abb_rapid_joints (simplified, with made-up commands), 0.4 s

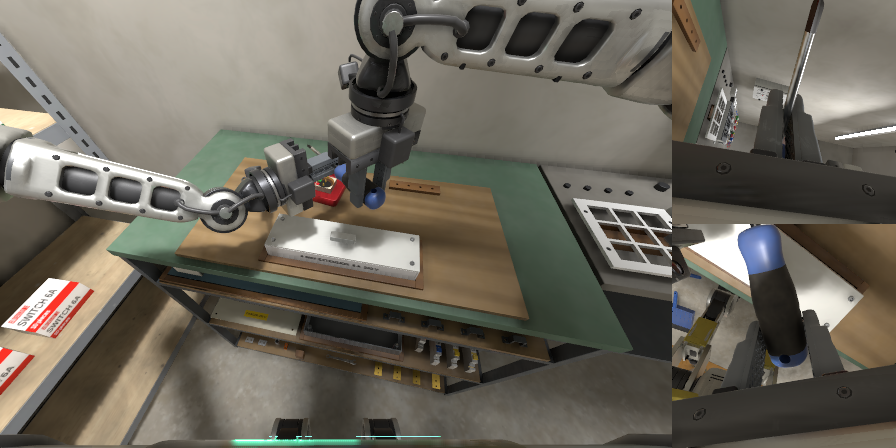R joints 99 25 -87 106 -80 94 -134, 388 -48 198, 0 0 -100, 58 -81 0, 33. L joints 95 39 -126 115 -62 -39 60, 480 -6 191, 58 -82 0, 5 3 100, 5. Torso joints 462. Base. Head 0 50. Camera 117 0 451, 64 0 -77, 0 -100 0
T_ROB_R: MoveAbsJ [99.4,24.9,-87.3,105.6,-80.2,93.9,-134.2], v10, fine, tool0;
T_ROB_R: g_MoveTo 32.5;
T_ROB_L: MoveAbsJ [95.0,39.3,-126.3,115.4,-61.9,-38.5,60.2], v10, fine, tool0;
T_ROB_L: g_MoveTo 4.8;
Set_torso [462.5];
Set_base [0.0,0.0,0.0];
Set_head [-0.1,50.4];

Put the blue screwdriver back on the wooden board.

T_ROB_R: g_MoveTo 22.5;
T_ROB_L: g_MoveTo 26.4;
Set_head [0.0,50.3];
